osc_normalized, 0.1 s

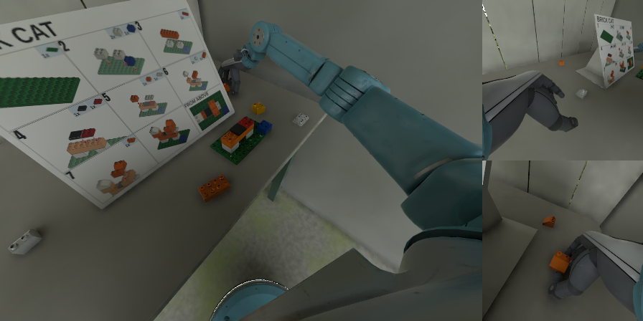R 798 -219 -4, -7 32 -94, 98 20 0, 26, tips 16 18 106, 16 76 107, 6 43 74. L 378 414 93, 6 -70 -71, -100 -9 0, 34, tips 15 -13 124, 15 -80 125, 6 -44 74. Base. Camera 264 -31 338, 53 -25 -81, -43 -90 0

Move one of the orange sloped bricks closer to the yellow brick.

[0.000, 0.002, -0.006, 0.003, -0.004, 0.001, 0.45, 0.000, 0.000, 0.000, 0.000, 0.000, 0.000, 0.000, 0.000, 0.000, 0.000, 0.000, 0.000, 0.000, 0.000, 0.000, 0.30, 0.000, 0.000, 0.000, 0.000, 0.000, 0.000, 0.000, 0.000, 0.000, 0.000, 0.000, 0.000]
